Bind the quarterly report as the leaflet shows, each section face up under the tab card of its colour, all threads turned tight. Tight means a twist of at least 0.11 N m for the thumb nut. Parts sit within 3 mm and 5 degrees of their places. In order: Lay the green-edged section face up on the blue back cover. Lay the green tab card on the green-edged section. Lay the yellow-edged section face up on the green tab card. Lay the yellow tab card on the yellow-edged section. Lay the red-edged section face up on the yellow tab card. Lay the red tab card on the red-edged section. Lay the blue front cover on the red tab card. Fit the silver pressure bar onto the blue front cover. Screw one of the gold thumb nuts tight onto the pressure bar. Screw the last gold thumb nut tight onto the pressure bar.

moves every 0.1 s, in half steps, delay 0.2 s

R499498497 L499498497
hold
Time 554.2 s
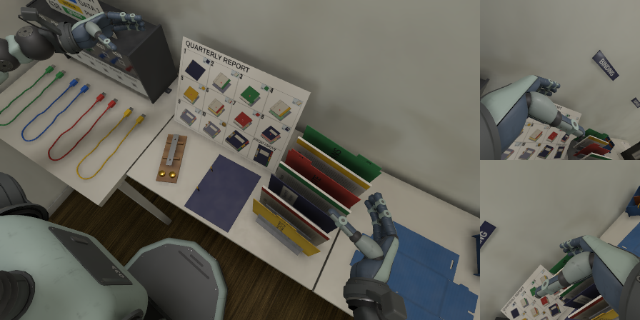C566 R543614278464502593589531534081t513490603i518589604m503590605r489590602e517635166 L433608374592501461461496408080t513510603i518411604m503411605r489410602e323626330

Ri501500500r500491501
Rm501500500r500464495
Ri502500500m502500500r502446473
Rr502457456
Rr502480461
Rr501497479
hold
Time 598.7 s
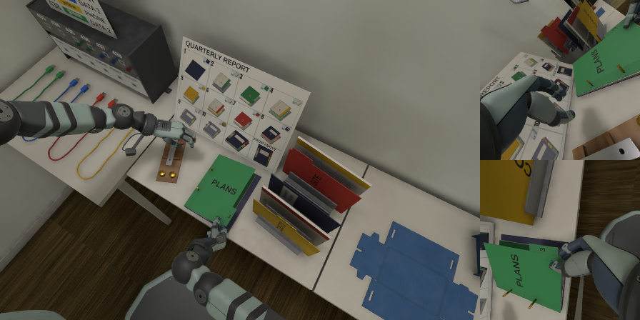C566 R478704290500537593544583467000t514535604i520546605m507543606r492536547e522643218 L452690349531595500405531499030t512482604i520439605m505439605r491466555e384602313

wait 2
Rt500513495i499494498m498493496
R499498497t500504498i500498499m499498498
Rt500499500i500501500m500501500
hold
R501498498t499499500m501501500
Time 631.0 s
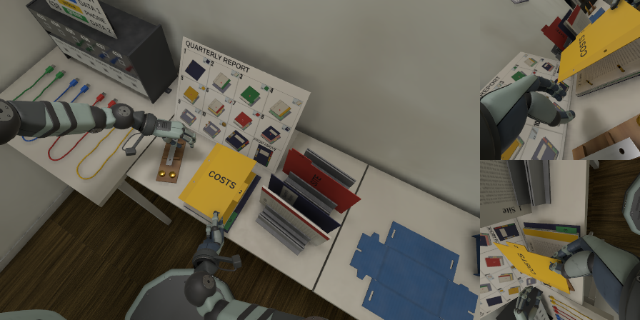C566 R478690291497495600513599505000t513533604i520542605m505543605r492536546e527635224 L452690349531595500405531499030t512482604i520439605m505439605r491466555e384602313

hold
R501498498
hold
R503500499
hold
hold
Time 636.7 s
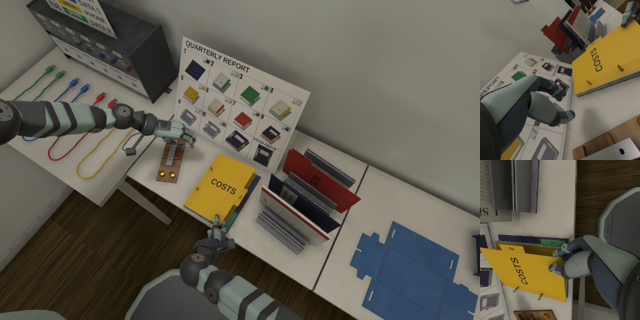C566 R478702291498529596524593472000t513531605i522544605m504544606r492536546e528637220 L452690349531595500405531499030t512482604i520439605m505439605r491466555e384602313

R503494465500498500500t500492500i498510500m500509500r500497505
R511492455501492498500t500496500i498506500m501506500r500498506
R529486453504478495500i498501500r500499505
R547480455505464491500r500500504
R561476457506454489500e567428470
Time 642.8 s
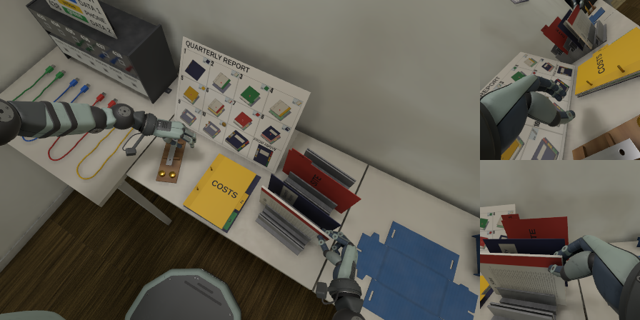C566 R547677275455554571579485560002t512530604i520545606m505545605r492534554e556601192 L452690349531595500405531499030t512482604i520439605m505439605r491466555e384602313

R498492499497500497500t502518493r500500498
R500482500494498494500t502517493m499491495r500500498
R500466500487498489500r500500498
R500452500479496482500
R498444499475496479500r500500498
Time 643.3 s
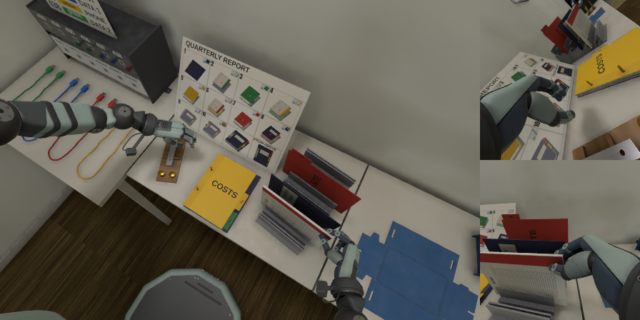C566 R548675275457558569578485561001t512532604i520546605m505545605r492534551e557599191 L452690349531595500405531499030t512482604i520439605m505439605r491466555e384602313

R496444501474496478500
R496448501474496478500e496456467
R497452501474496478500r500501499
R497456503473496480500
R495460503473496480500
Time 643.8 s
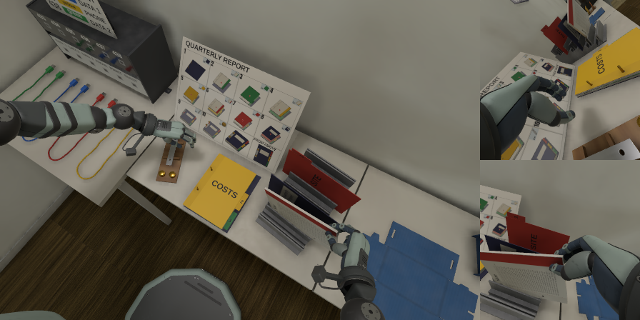C566 R547662275468580551572485568001t512532604i520546605m504545605r492534548e557584181 L452690349531595500405531499030t512482604i520439605m505439605r491466555e384603313

R489462507474498478500
R483460513475498479500m501491496r500501499
R471456522477498480500
R459452533477498480500
R448448541479500480500
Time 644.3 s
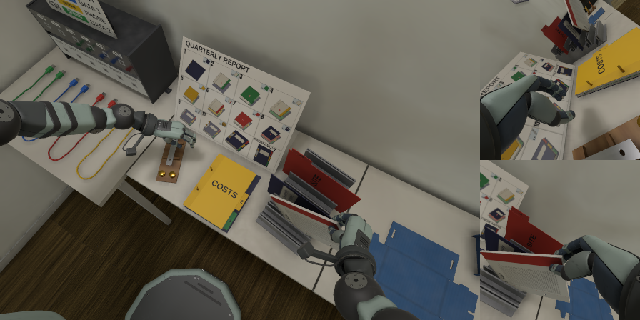C566 R545651277485594529567488573001t512532604i520545605m505545605r492535547e556571188 L452690349531595500405531499030t512482604i520439605m505439605r491466555e384602313

R437448548480500483500
R440454545484500486500
R455464533487502489500
R473478516492502493500
R490490503
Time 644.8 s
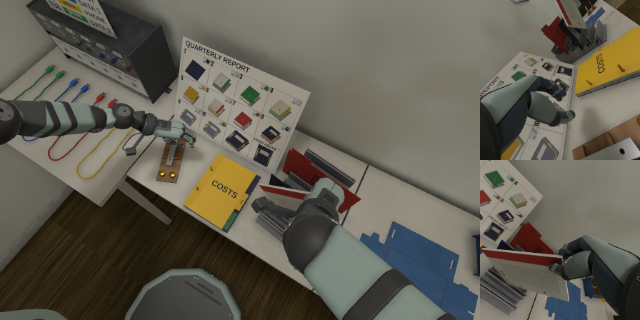C566 R532639289501599512564490576001t512532604i520545605m506545605r492536547e542549218 L452690349531595500405531499030t512482604i520439605m505439605r491466555e384602313

hold
hold
hold
hold
R494500500499506508500
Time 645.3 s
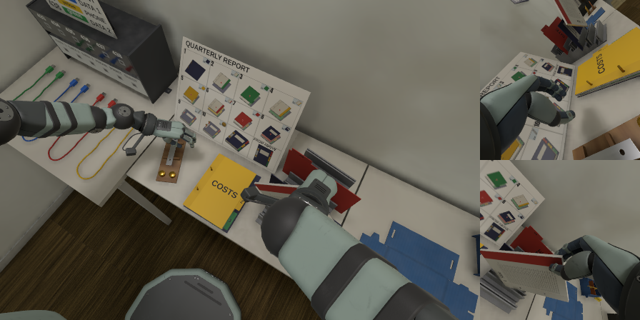C566 R530637290503600509565491576001t512532604i520545605m506545605r492536547e536545224 L452690349531595500405531499030t512482604i520439605m505439605r491466555e384602313

R487502500496514518500
R481506500495524528500
R473510499494532536500
R471510499493536538500
R473510499493536540500
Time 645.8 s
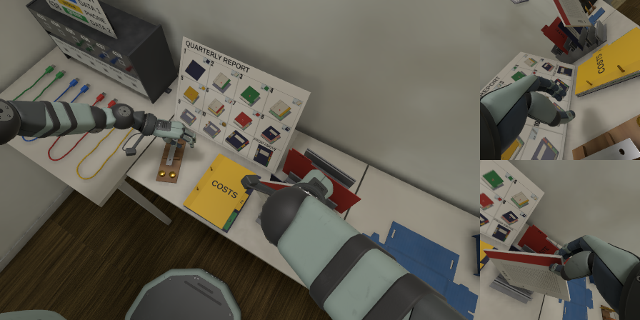C566 R526638291488599507575504566001t512532604i520545605m506545605r492536547e536546224 L452690349531595500405531499030t512482604i520439605m505439605r491466555e384602313

R473512497493534540500
R472512497493534540500
R473510497493534540500
R473512497493534540500
R471512499493534540500
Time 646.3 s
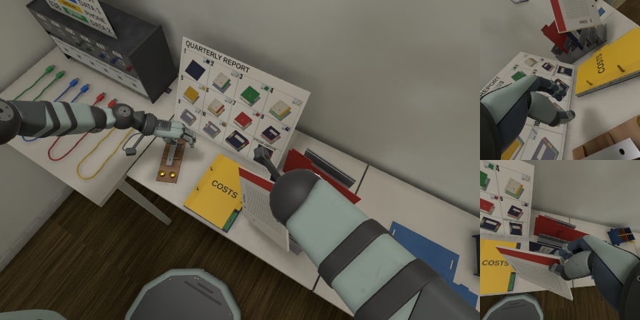C566 R517642291455589509585539536001t513532604i520545605m506545605r492536547e538550226 L452690349531595500405531499030t512482604i520439605m505439605r491466555e384602313

R472514497493534538500e522538497
R470516496495536539500e523542493
R470518496498536537500e525544487
R470520494500536536500
R468522493503536535500
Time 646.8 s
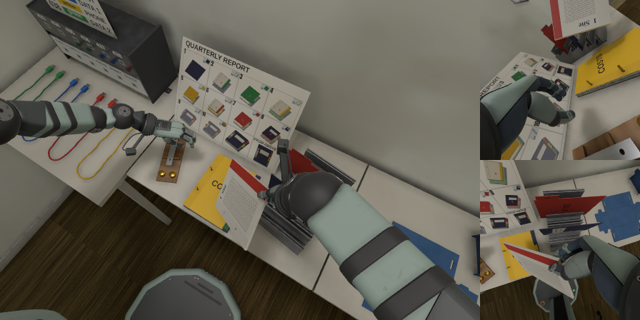C566 R508645291431568524571570505001t513531604i519545605m506545605r492536547e544559224 L452690349531595500405531499030t512482604i520439605m505439605r491466555e384602313

R466526495506536532500
R466528495509538529500
R466532495512540527500
R464536494514542526500
R462538493516542522500
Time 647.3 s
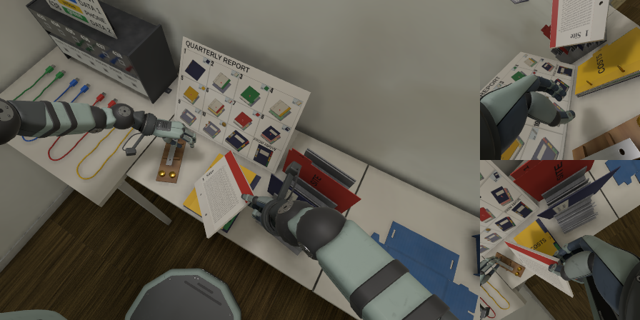C566 R499652291428544553545588487002t513531604i519545605m506545605r492536547e551572219 L452690349531595500405531499030t512482604i520439605m505439605r491466555e384602313

R461540495519544519500
R460544495521546518500
R460544495521546518500
R459544497522544516500
R459544497522544516500
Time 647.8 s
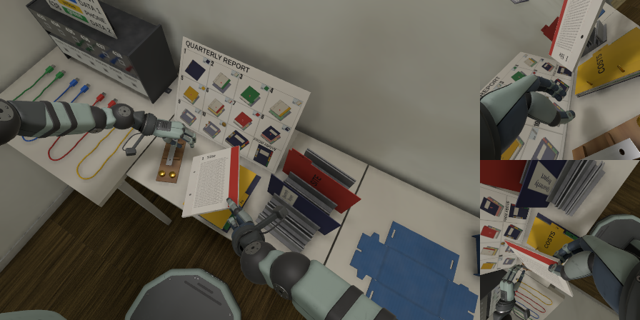C566 R489663292451520585521597489002t513531604i519545605m506545605r492536547e552590217 L452690349531595500405531499030t512482604i520439605m505439605r491466555e384602313

R463546498523540514500e456622504
R469548498522536510500e440630496
R476550496521532505500i499493497r500501500e425620504
R480552497523528500500e415602513
R484556499523522495500
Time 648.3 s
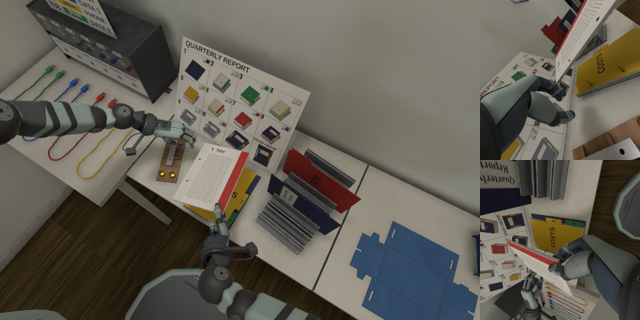C566 R481676292486499599506600502002t513531604i519545605m506545605r492536547e543620219 L452690349531595500405531499030t512482604i520439605m505439605r491466555e384602313

R487556500522518491500
R494546500518512489500
R496532499513506492500
R499516497508504496500
hold
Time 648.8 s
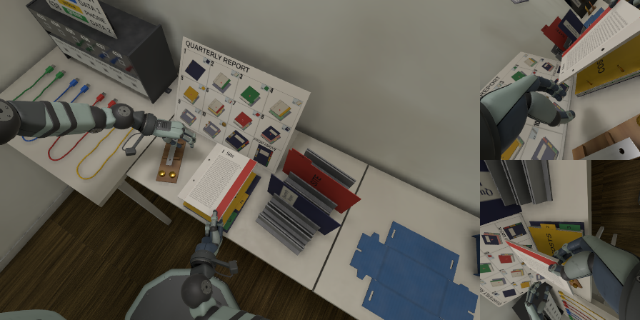C566 R478690292503482598513598518002t513530604i520544605m506545605r492537547e521642220 L451690349531595500405531499030t512482604i520439605m505439605r491466555e384602313

R503498499503500499500i498494498m499492497
hold
hold
hold
hold
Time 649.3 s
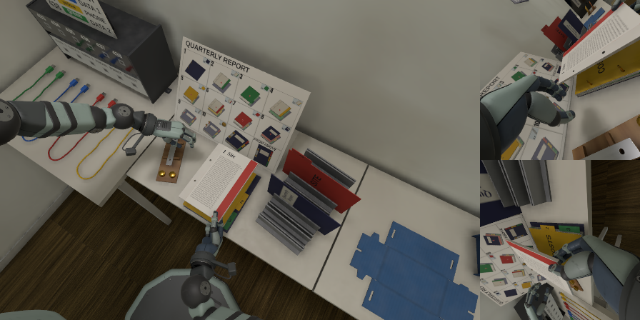C566 R478691292504480598515597520002t513531604i520545605m506545605r492537547e518644220 L452690349531595500405531499030t512482604i520439605m505439605r491466555e384602313

hold
R501498496
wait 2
R501504498500500500500
R501510498499500497500
R501516498497498497500
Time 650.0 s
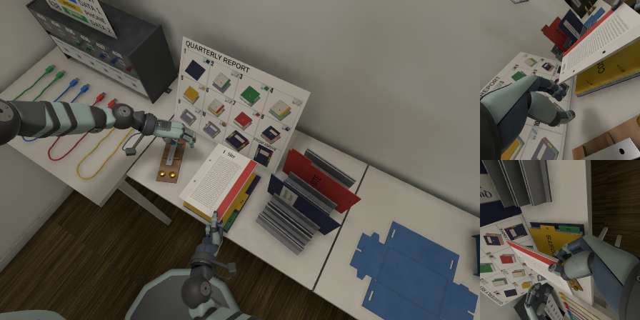C566 R478691292504480598515597520002t513531604i519545605m506545606r492537547e519644220 L452690349531595500405531499030t512482604i520439605m505439605r491466555e384602313

R499522497495498496500
R499522497495498496500
R499516497
R501508498
R501504498
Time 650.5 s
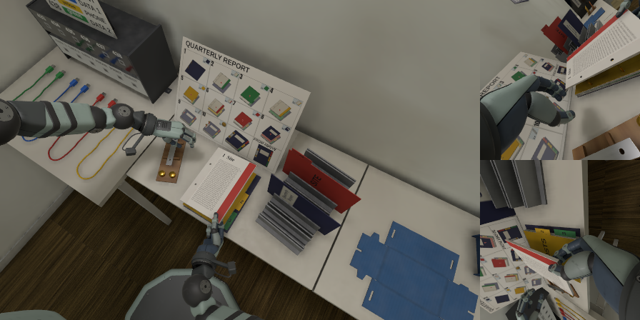C566 R478697292502484599517597515002t513531604i519545605m506545606r492537547e518645220 L452690349531595500405531499030t512482604i520439605m505439605r491466555e384602313

hold
hold
hold
hold
hold
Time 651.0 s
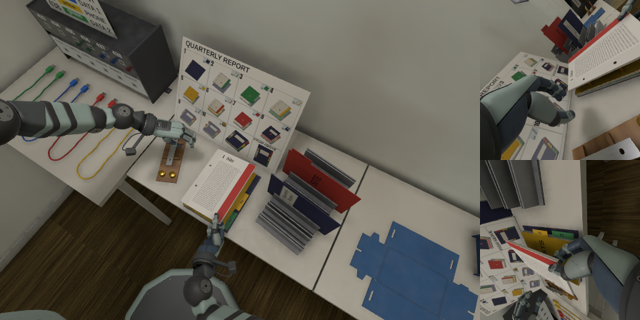C566 R478698292502484599517597515002t513531604i519545605m506545606r492537547e517645219 L452690349531595500405531499030t512482604i520439605m505439605r491466555e384602313

R499498497
R499500497500500500500
R499502496496500499500
R499502496492500497500
R499502497489500494500
R501500498485502493500
R501500498487500495500
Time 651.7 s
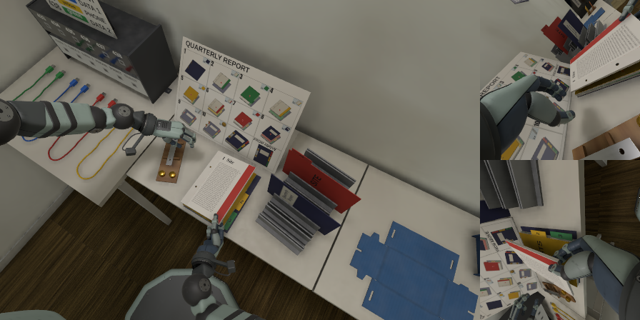C566 R478699291502489599519598510002t513531604i519545605m506545606r492537547e518645220 L452690349531595500405531499030t512482604i520439605m505439605r491466555e384602313

R501498498492500497500
hold
R499498497
hold
hold
hold
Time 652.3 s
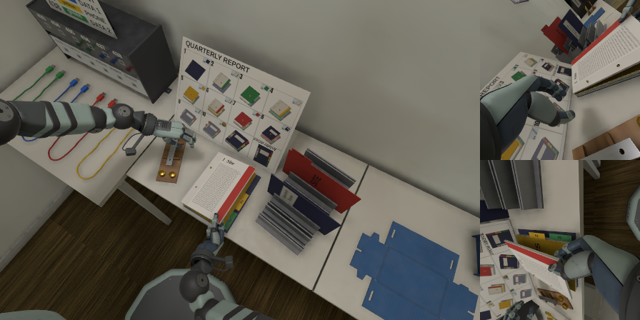C566 R478700291502497600522597502002t513531604i519545605m506544605r492537547e519643221 L452690349531595500405531499030t512482604i520439605m505439605r491466555e384602313

R499500497491500497500
R499500497482500492500
R501502498476498490500
R499504497470498490500
R499502497468500489500
R499504497468500487500
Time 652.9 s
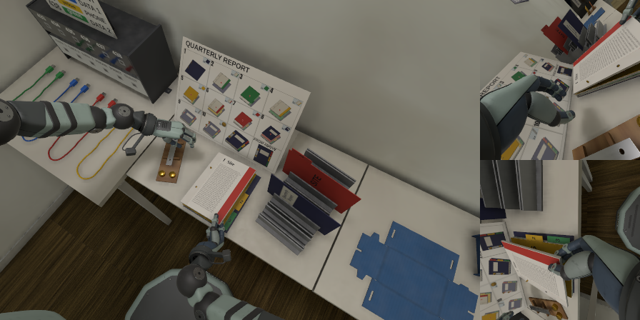C566 R478701291501512599528595488001t514531604i520546606m506544605r492537547e521642221 L452690349531595500405531499030t512482604i520439605m505439605r491466555e384602313

R498504499474500489500t499518493m499493496
R499504497481498494500
R501502498491498497500t498516493i499489495
R501500498
Ri498490496m498491494
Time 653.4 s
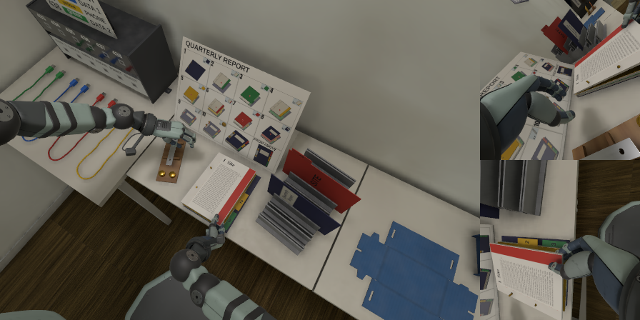C566 R478703291503535594537587467001t515533604i520548606m506544606r492537547e520645216 L452690349531595500405531499030t512482604i520439605m505439605r491466555e384602313

Ri497491497m498491495
Rt498512496i498494498m499493497
Rt500504499i500498499m500498499
R501496498t500499500i501500500m501500500
Rm501501500
Rt500499500i500500499
Rt500499500i500500499m500501499
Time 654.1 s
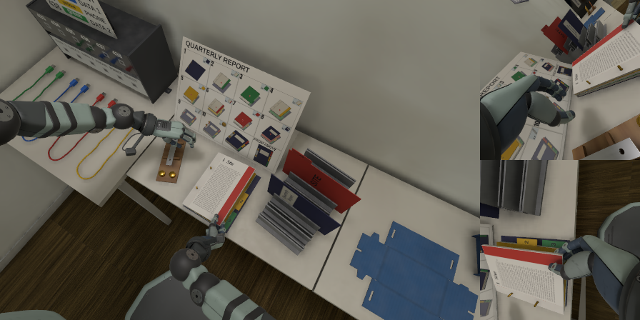C566 R478703291503535594537587467003t514532604i521549606m506546606r492537547e520645216 L452690349531595500405531499030t512482604i520439605m505439605r491466555e384602313

R499498496t500497500i500503499m500503499
R500498487t500492500i500506500m500509499r500499502
R501498477t499493500i499507499m499508499r500498505
R503494465500498500500i498505500m499505500r500498505
R511488455500494500500t499499500r500498505
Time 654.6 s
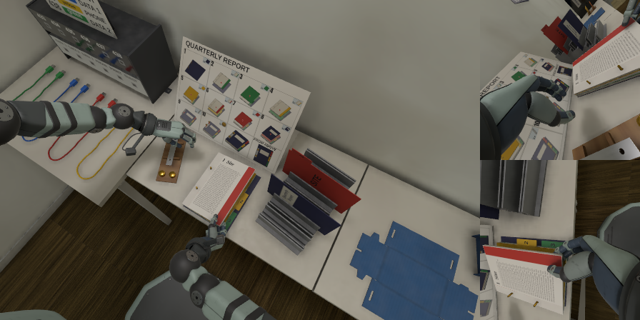C566 R478702290503535594537587467014t514526604i522554605m506552605r492536548e520645216 L452690349531595500405531499030t512482604i520439605m505439605r491466555e384602313

R534476450501480498500i498499500r500499504
R559466450501468496500i499498500m500499500
R579458449501458496500i500497500
R591450449503450497500r500500501
R595446450503446497500
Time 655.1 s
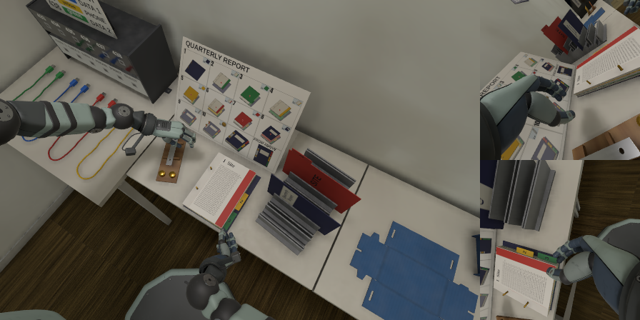C566 R487696278486535593544586474020t513524604i519556605m505555605r492534555e534636210 L452690349531595500405531499030t512482604i520439605m505439605r491466555e384602313

R595448452502448494500
R596450459503452491500
R599450470506454487500
R600450479511458485500
R602452486515462482500
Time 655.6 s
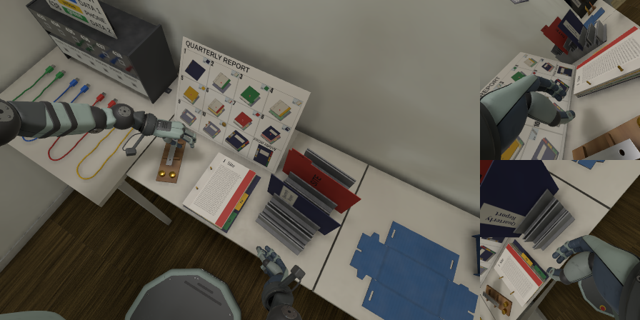C566 R512682266447534577556583502018t513524604i520555605m505555605r492534555e554607183 L452690349531595500405531499030t512482604i520439605m505439605r491466555e384603313

R604454497518466477500
R605454508524468472500
R607456515527472469500
R604458523530476468500
R596460528529478465500
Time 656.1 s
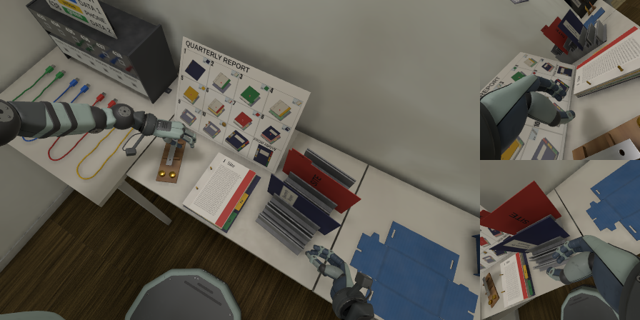C566 R541669265430536562566566536018t513524604i520555605m505555605r492534555e555594169 L452690349531595500405531499030t512482604i520439605m505439605r491466555e384603313

R585464535527480463500
R572470543526482460500e507518536
R561474550523486457500
R546480558521490456500
R534482562521492456500
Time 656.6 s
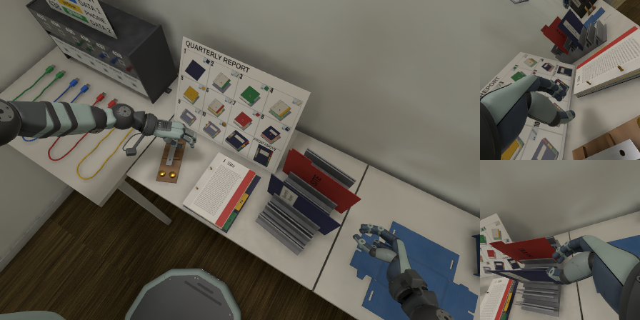C566 R566660275432544559573528563018t513524604i520555605m505555605r492534555e556595174 L452690349531595500405531499030t512482604i520439605m505439605r491466555e384603313

R522490554517496463500
R512494540512498472500
R504496520506500483500
hold
hold
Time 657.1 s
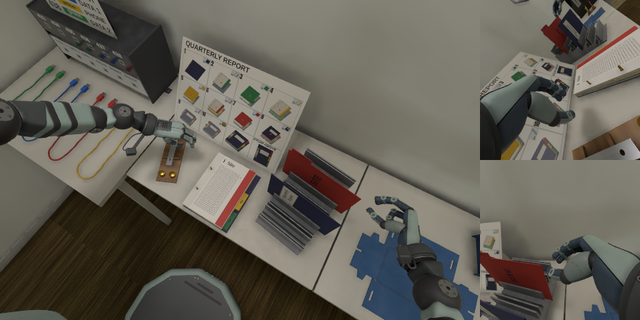C566 R574658289445555563572493569018t513524604i520555605m505555605r492534555e557599185 L452690349531595500405531499030t512482604i520439605m505439605r491466555e384602313

hold
hold
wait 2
R496498499
R494498498
R496498499
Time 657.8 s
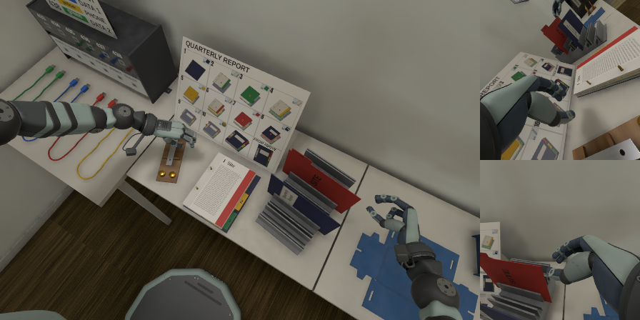C566 R574658290446556563572492569018t513524604i520555605m505555605r492534555e557599186 L452690349531595500405531499030t512482604i520439605m505439605r491466555e384602313

hold
hold
R488504504
R480512510502498501500
R475518513
R473518516
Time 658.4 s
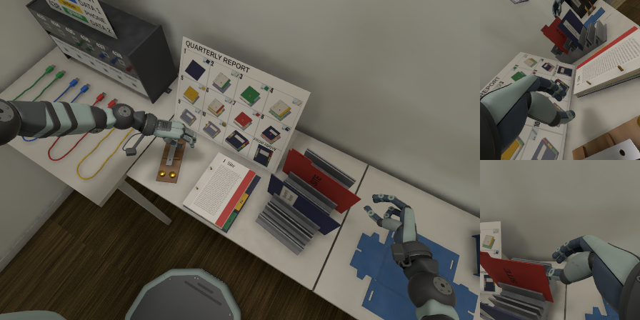C566 R572659291446556563572492569018t513524604i520555605m505555605r492534555e557600186 L452690349531595500405531499030t512482604i520439605m505439605r491466555e384602313

R475518519
R478516516
R481512513
R487508506
R493504502
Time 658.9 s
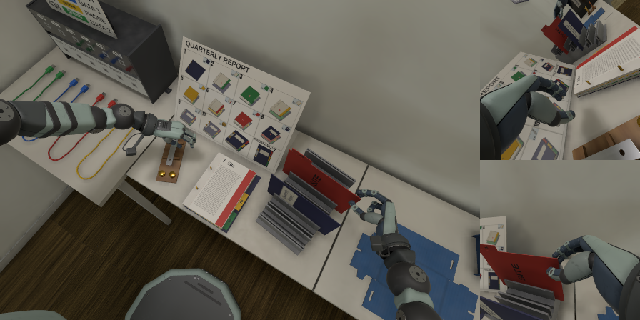C566 R566664295445555563572492569018t513524604i520555605m505555605r492534555e556603191 L452690349531595500405531499030t512482604i520439605m505439605r491466555e384602313

hold
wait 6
Rt500502500i500497500m500496500
Rt500503500i500495500m500495500
Rt500503501i500495500m500494500
Rt500503501i500495500m500494500
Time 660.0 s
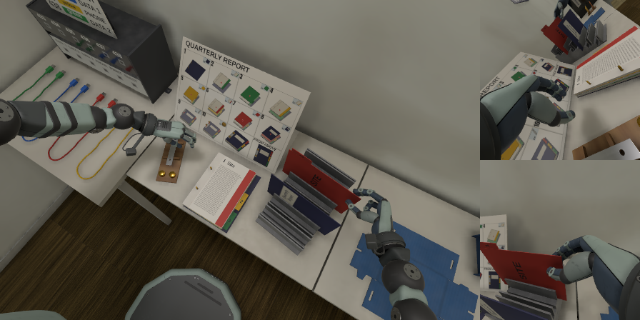C566 R565665296445555563572492569016t513525604i520553605m505553606r492534555e556604192 L452690349531595500405531499030t512482604i520439605m505439605r491466555e384602313

Rt500504500i500495500m500494500
Rt500506500i500495500m500494500
Rt500506500i500494500m500495500
Rt500505500
Rt500502499i500498499m500498499
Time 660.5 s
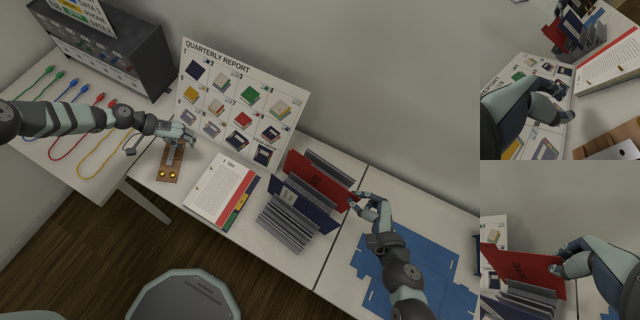C566 R565665296445555563572492569002t513530605i520546606m506544606r492534555e556604192 L452690349531595500405531499030t512482604i520439605m505439605r491466555e384602313

Rt500508497i499497498m499495497r500500499
R498490499496500499500t501515494i498494497m499492495r500500497
R498478499492498493500t502519492i498493497m499491495
R498464499486498487500i498493497m499491495
R496448501479498480500i498492497m498490495r500500498
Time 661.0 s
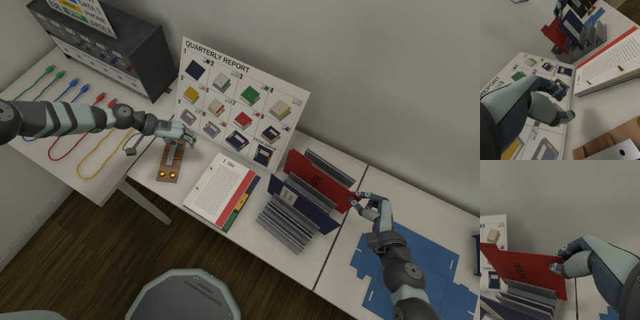C566 R565664296446557562572493569000t513533604i520543605m506542605r492534554e556603192 L452690349531595500405531499030t512482604i520439605m505439605r491466555e384602313

R495440503476496477500r500500498e506460496
R495442503475496475500r500500498
R496446501473498474500
R496452501473498474500r500500498
R492454504474496476500
